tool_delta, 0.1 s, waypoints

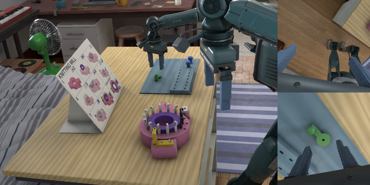R 14 732 1673, 0 100 0, -76 0 65, 52. L 138 413 766, 0 100 0, -11 0 99, 110. Base. Camera 800, -5 46 89, 100 10 0

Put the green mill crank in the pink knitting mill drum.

R500500515501500500500 L501501500 B500500500
